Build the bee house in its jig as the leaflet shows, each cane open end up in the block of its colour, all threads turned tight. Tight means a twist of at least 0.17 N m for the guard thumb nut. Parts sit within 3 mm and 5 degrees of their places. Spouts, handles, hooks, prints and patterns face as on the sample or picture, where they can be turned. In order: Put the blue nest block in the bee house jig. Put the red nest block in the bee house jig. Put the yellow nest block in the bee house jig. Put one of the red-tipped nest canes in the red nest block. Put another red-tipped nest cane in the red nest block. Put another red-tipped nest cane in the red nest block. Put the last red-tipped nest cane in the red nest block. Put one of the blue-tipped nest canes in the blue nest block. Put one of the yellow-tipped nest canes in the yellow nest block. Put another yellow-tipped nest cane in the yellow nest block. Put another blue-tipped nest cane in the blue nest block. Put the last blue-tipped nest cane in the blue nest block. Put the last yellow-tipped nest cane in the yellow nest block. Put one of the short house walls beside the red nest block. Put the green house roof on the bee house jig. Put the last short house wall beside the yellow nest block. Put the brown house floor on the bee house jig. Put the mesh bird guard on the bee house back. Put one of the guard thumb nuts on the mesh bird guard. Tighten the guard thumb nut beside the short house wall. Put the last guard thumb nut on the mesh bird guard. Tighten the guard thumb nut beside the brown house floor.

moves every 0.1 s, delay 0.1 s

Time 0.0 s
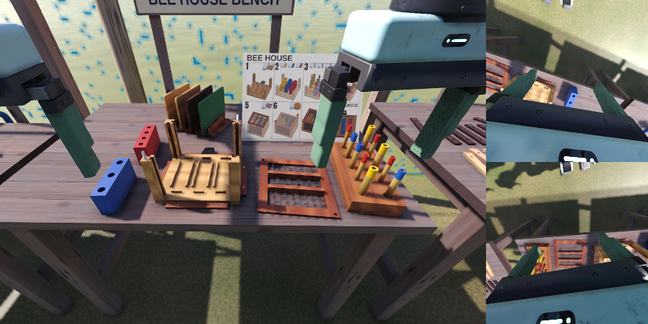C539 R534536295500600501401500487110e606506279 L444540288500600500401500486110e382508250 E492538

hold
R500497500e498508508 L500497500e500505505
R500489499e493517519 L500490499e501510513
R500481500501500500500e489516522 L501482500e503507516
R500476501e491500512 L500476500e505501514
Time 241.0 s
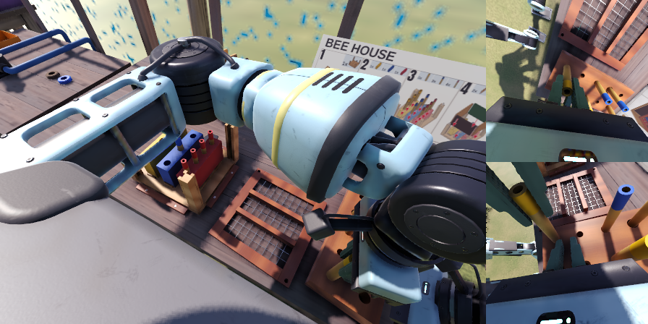C552 R547608271437563545557499582014e631548193 L539592267500600499533501594017e481542318 E529552

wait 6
L501494501
hold
hold
L500493500
hold
hold
hold
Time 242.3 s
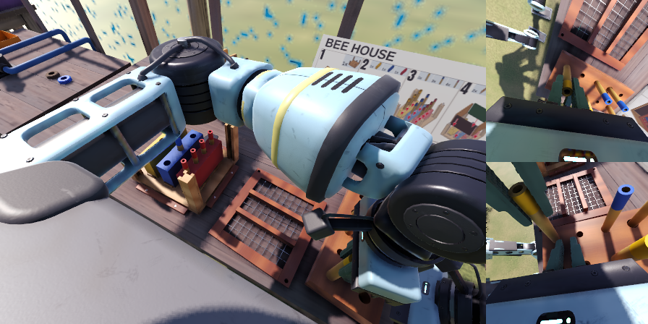C552 R547608271437563545557499582014e631548193 L539592267500600499533501594017e481542318 E529552

hold
hold
hold
hold
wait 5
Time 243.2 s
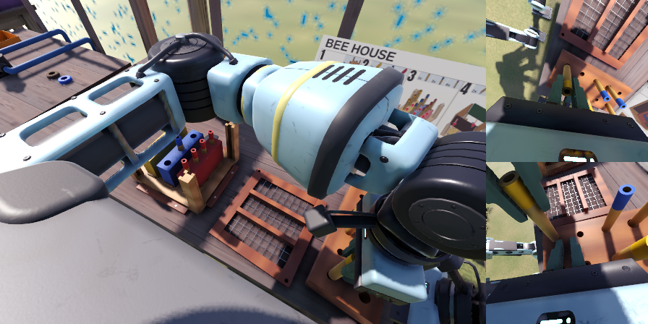C552 R547608271437563545557499582014e631548193 L539590267500600499534501594017e482541318 E529552

R501506499498500499500 L492499511500496501500
R501497498499500499500 L481494522500492500500
R506487496499500498500 L471490531499489500500
R515477492498500497500 L465487535499487500500
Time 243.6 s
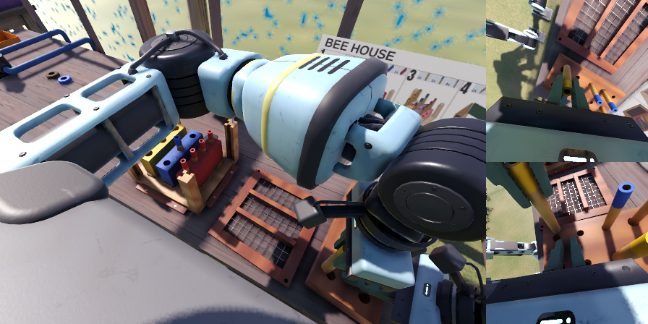C552 R547607270437564544557499582014e631547190 L533588273500600499526501597017e471540323 E529552

R525471485 L464486536500486501500
R530468479499500499500 L464487536500486501500
R532467477 L464487537500486501500e449493511
R531468479 L463487538500486501500e449491507
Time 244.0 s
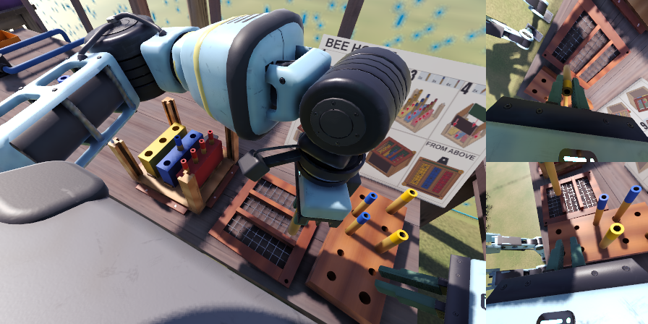C552 R557596264439566544558499582014e631543176 L520583287500600499508501600017e456539328 E529552

R526474487497502498500 L463486538500486501500
R522482495493505495500 L464486537500486500500
R524484499490508493500 L464487538500486500500
R528481500489509493500 L463487538500486501500
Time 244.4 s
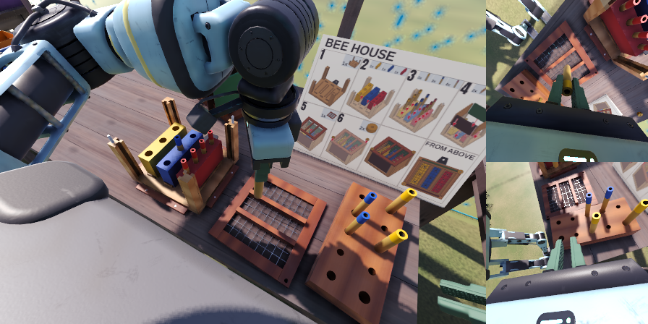C552 R569584258444572542562502578014e628540163 L502576305500600498484502599017e428536330 E529552

R529480499489510492500 L464487536500485501500
R529480499489510492500 L465487535500484501500e461495491
R530479499489510492500e502487508 L466488534501485500500e464494490
R530479499488510491500 L468490533501487500500
